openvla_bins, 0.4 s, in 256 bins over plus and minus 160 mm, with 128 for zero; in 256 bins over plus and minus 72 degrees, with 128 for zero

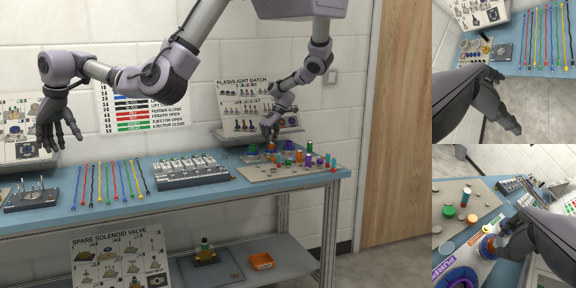R 258 -15 1662, 3 95 30, -85 19 -50, 12, tips 14 27 125, 22 63 126, 5 45 63, -12 43 56, -28 40 51. L -423 -5 1001, 35 93 8, 76 -23 -60, 96, tips 15 12 123, 26 -105 124, 5 -106 125, -16 -106 122, -40 -102 103. Base. Camera 1402, -3 -96 -28

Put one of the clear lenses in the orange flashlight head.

128 128 128 128 128 128 39 127 123 129 129 133 129 128 128 128 128 128 128 128 128 128 128 128 128 128 128 128 255 128 128 128 128 128 128 128 128 128 128 128 128 128 128 128 128 128 128
